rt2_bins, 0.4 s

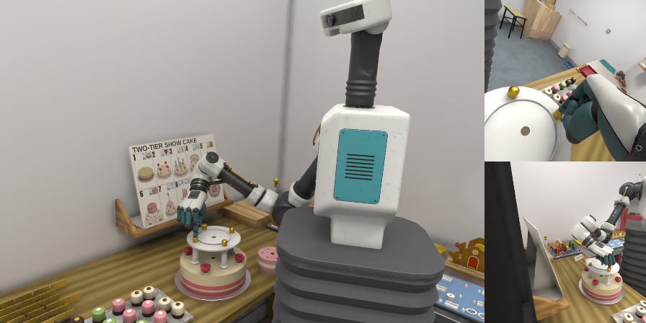R 433 -159 185, -8 27 -96, 5 96 27, 0, tips 21 44 80, 17 49 125, 6 44 74, -10 40 66, -22 38 59. Base. Camera 70 837 691, 21 -95 -25, -97 -23 4

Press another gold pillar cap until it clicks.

0 130 129 139 128 122 129 255 128 128 128 127 127 128 128 128 128 128 128 128 128 128 128 128 128 128
